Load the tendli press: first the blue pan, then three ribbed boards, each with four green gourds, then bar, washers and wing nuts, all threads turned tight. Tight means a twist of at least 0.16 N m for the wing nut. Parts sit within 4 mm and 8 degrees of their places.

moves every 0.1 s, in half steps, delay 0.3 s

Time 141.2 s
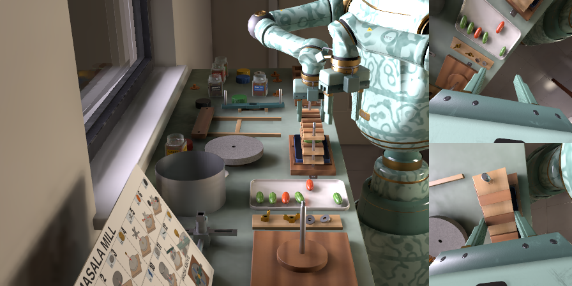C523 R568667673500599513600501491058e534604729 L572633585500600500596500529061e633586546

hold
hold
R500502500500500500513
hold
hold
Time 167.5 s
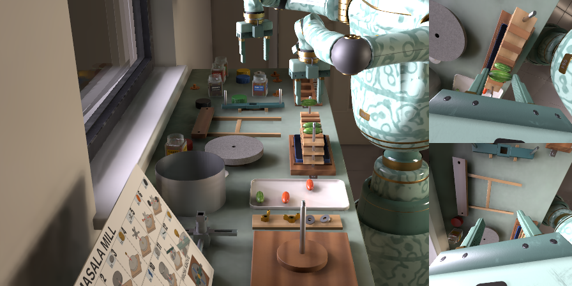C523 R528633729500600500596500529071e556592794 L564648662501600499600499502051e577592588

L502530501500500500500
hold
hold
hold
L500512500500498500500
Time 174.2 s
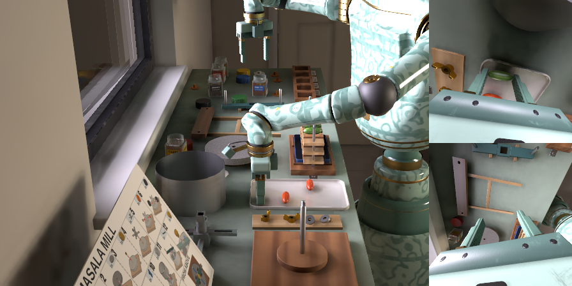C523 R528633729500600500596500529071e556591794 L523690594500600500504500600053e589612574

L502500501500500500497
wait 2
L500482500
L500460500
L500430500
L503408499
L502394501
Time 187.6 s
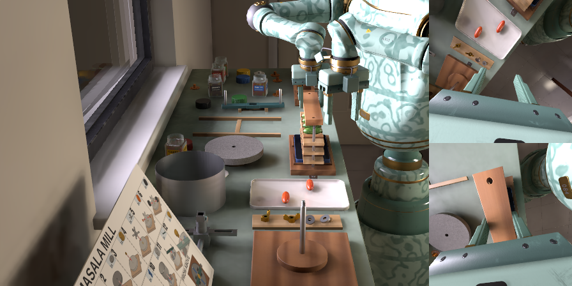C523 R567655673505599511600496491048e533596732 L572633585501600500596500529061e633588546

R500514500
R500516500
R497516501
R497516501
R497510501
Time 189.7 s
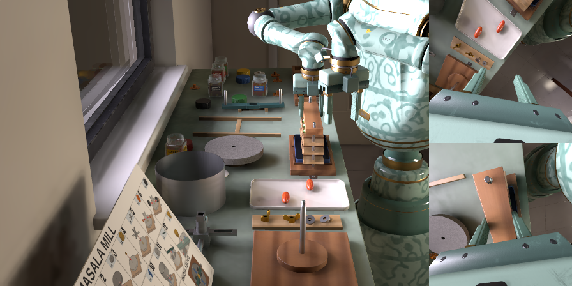C523 R568662673501599511600500491048e534601731 L572633585501600500596500529061e633588546

hold
hold
R500482500 L499502497500494500475
R499462502 L497506492500486500500
R497436507e496450505 L493512484500476500500
R489420517500498500500e497440520 L489516479500468500500
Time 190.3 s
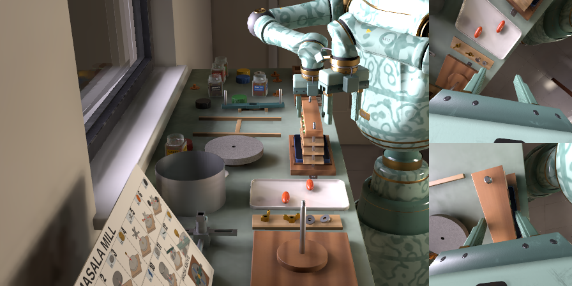C523 R568663673502599510600499491063e534602731 L572633585501600500596500529061e633588546

R470426538499492502500e498450551 L488518476502462501500
R454444559497486501500 L488518476501462503500
R443464575496484500500 L488520476499462502500
R440476582496484499500 L485518477498462499500
R437482585498486499500 L486518475500462500500
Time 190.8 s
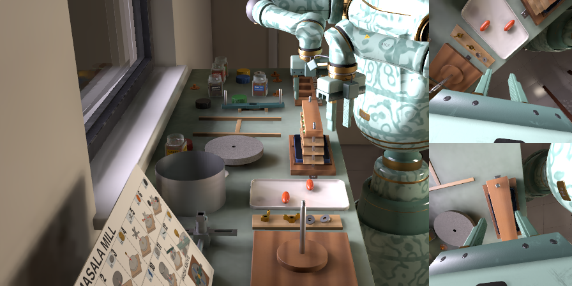C523 R565647676501600509600500493063e533590736 L570637581501600501586499550036e633589546

R440484584497486501500 L488518476500462500500
R442482585497484501500e538516602 L490520475500462500500
R443482587496482500500 L488520476500462500500
R442482589496482500500 L487520478500462500500
R443482587496482500500 L488520480500462500500
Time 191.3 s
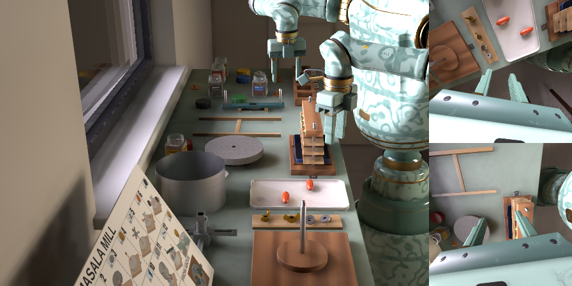C523 R549640697500600505600500507063e538589765 L566642574500600500564500577036e633591546

R444482583497482501500 L491520479500462500500
R450484579497484501500 L490522481500462500500
R460488564498488499500 L491526484500464500500
R473492543498492499500 L491534484499468502500
R486494520 L491562484499480502500
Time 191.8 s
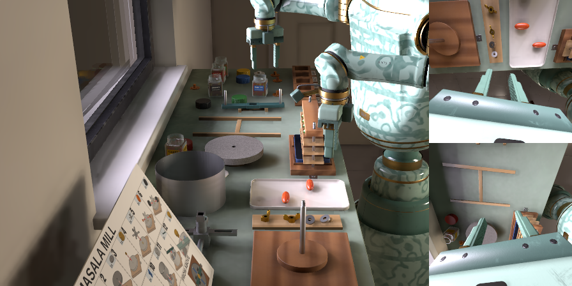C523 R535635719500600501597500523063e551592788 L563648568501600500534500594036e633592546

R497498507 L491590484500492500500
L495604490
L498602495
L500580500499500502500
L502554501
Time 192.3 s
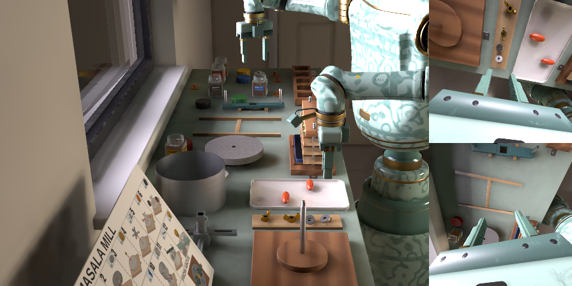C523 R528633729500600499596500529063e556593794 L561662564501600500512500599036e631597546

L502526501
L500510500
hold
hold
L502502501502492494500
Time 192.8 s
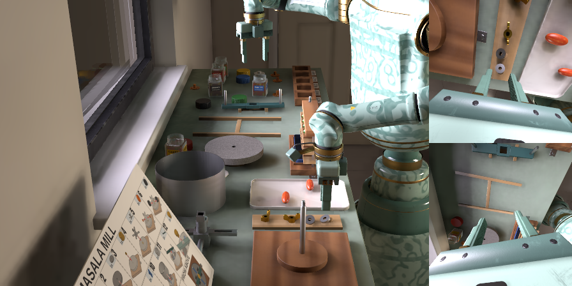C523 R528633729500600500596500529063e556593794 L561680563500600500511500599036e629604548

L502506501502482488500
L502510501500474483500
L502512501502470479500
L504514501502468477500
L504516501502470477500
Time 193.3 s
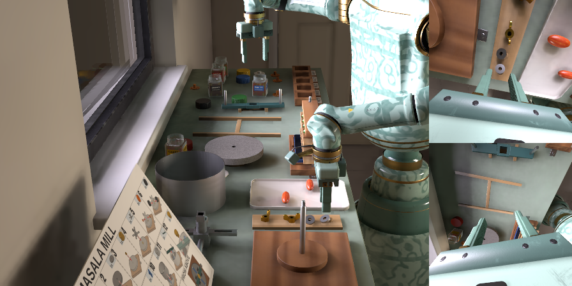C523 R528633729500600500596500529063e556593794 L561681563503600501508499600036e627604548

L502522501500478483500
L500528500499488491500
L500528500499494497500
L500522500500498500500
L500510500
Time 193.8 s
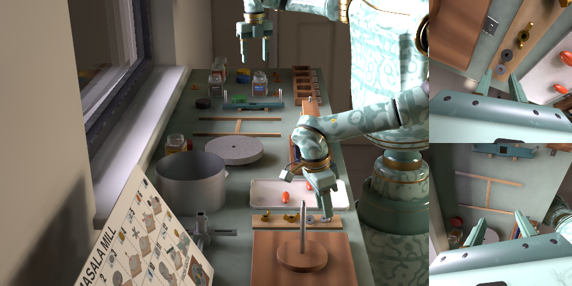C523 R528633729500600500596500529063e556593794 L561685563522597505480499598036e617606552

hold
hold
L502500501500500500481
hold
hold
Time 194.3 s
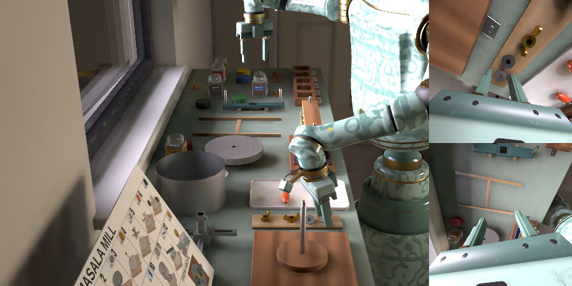C523 R528633729500600500596500529063e556593794 L561690563523597506477500597036e616609553

hold
L502500501500500500493
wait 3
L502480501500500500490
L502458501
L500426500
L501402498
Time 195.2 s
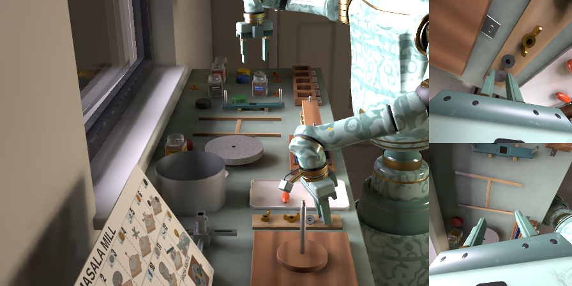C523 R528633729500600500596500529063e556593794 L561690563523597506477500597024e616609553

L500390500
L503388503500502500500
L504392519500504500500
L505400538502508501500
L506430569504520506500e500462500
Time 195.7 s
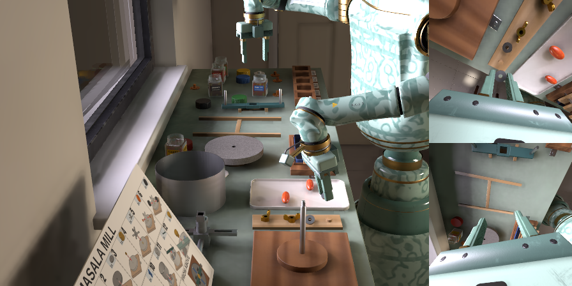C523 R528633729500600500596500529063e556593794 L561673563522597505477500597024e619600550

L508460595505532508500
L509482609506536511500
L508490612508536512500
L507494614508536512500
L507494614506536511500
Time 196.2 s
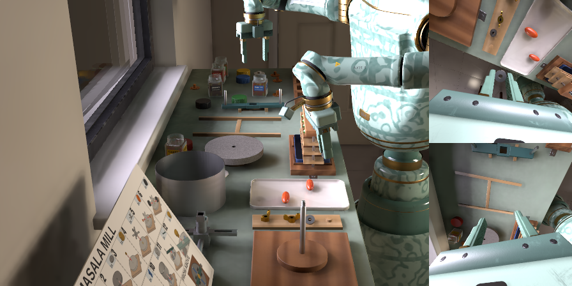C523 R528634729500600500596500529063e556593794 L562650576519598504491498600024e620590549

L509496615506536511500
L509496615506534511500
L507494614508534512500
L509494615508536512500
L509494615508536512500
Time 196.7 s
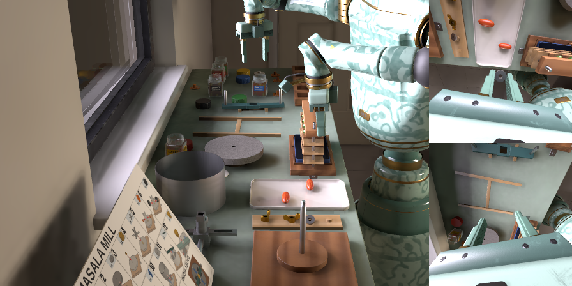C523 R528633729500600500596500529063e556593794 L564648606510599505523493597024e612590553

L509494615506534513500
L507494614506534513500e431512563
L507494614508536512500
L507494614508536512500
L507494614508534512500
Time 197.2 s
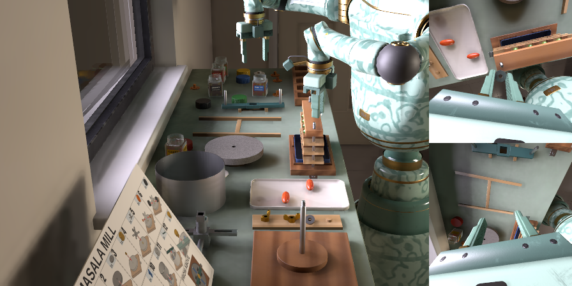C523 R528633729500600500596500529063e556593794 L566647635502600508553492584024e595590564

L508494617508534512500
L508494617506534511500e450516590
L507494614506534513500e457518595
L508494608506532511500
L505494586507526509500
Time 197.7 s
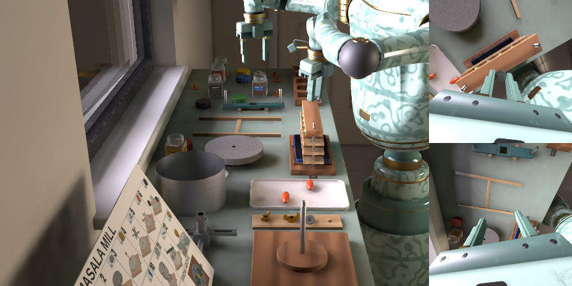C523 R528633729500600500596500529063e556593794 L568645665495599515577494563024e579592585

L505496560506518507500
L502498529
L501498509501504503500
hold
L500500500500500500500
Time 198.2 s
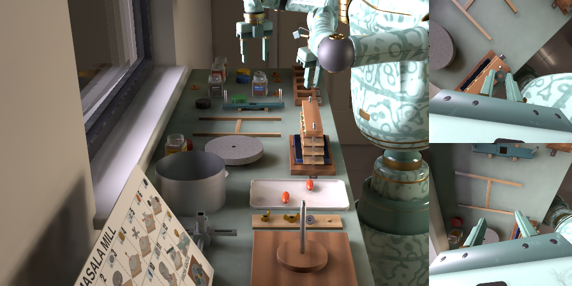C523 R528634729500600500596500529063e556593794 L569644689491597521591499542024e571595605

L500502500
L500510500
L498518499
L498524499499500502500
L498526499
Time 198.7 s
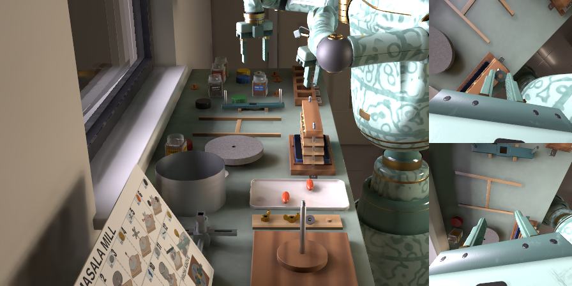C523 R528633729500600500596500529063e556593794 L569644691491597522592500540024e571595606

L500524500
L500520500
L502512501
hold
hold
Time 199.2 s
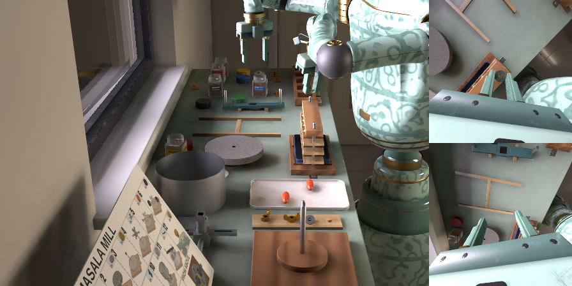C523 R528633729500600500596500529063e556593794 L569650691490597521592500540024e571600606

hold
L501502498e503512499
L501508498e503516497
L500510500
L500510500
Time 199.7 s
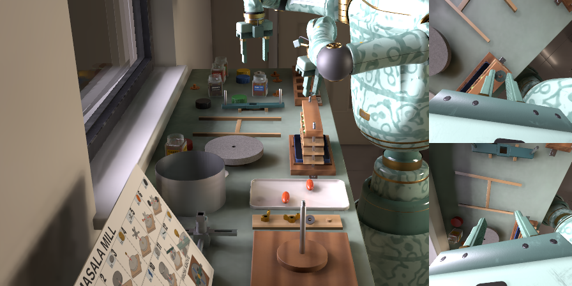C523 R528633729500600500596500529063e556593794 L569652691490597521592501540024e571601606

hold
hold
hold
L500504500502500501500
L500510500
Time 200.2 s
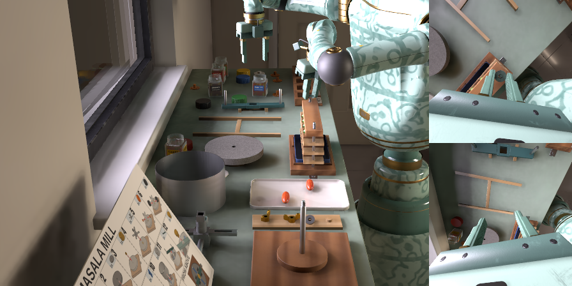C523 R528634729500600500596500529063e556593794 L569654691490597521592500540024e572604606

L502514501
L502512501
L500508500
L501502498
hold
hold
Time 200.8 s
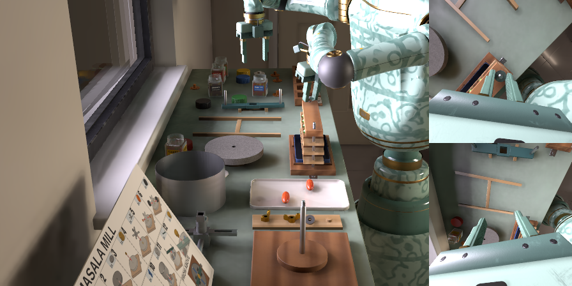C523 R528633729500600500596500529063e556593794 L569656691490597522592500540024e572606606

L500500500500500500510
L500500500500500500509
hold
L502498501
hold
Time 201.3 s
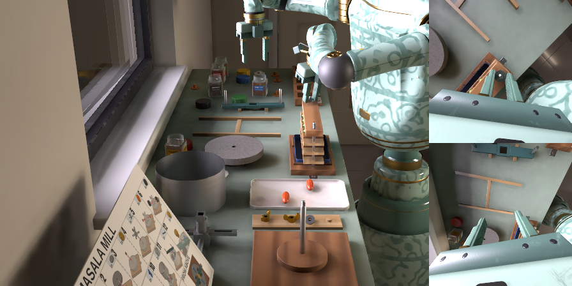C523 R528633729500600500596500529063e556593794 L569657690490597522592500540024e572606606

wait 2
L501480498
L501458496500498500503
L499436480500496500500
L495430457499490497500
L491452424497484497500e517458434
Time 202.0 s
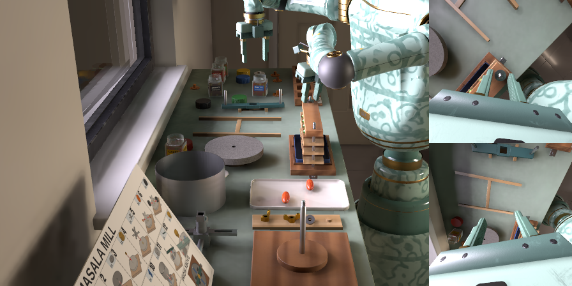C523 R528634729500600500596500529063e556593794 L569656690490597522592500540033e572605606

L486482398496476494500e531482409
L485498385496474494500e542494403
L483500382496472494500e551494406
L485502383496472494500e559494409
L485502383494472493500e563494415
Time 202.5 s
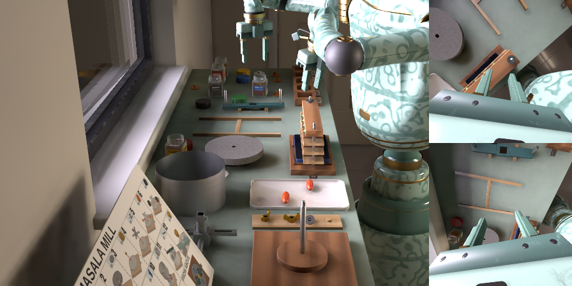C523 R528634729500600499596500529063e556593794 L567643679489597520588499548036e575594593

L485502383494472493500
L483500382496472494500
L485502383496474494500
L485502383493474495500
L485500383493472495500
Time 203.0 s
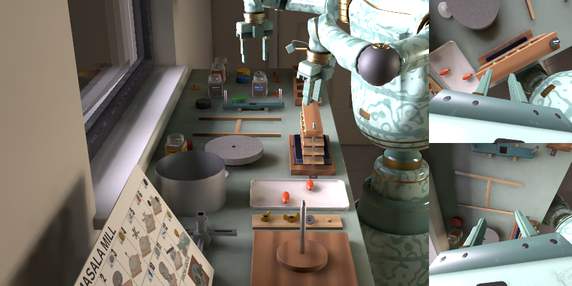C523 R528633729500600499596500529063e557593794 L563643649491598514573497569036e591593569

L483500382496472494500
L483500382496472494500
L485502383494472493500
L485500385494474493500
L485500385496474494500
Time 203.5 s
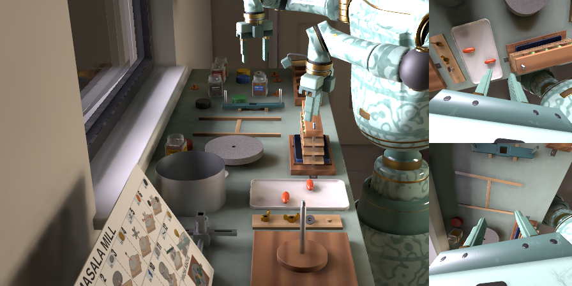C523 R528633729500600499596500529063e557593794 L558643615493599509551496586036e609592554

L485504385495472496500
L484514387493470495500
L485534395493472495500
L487556407496474494500
L490584432497484497500
